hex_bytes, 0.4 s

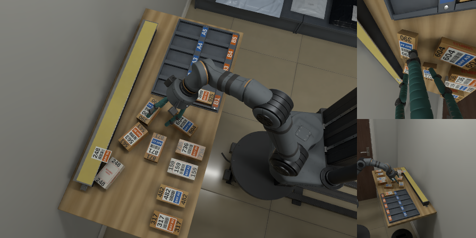R -74 1005 383, -53 83 -16, 79 55 25, 80. Camera 1028, 0 94 34, 100 0 0

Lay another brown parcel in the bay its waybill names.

6C84B5A337F86115395F3
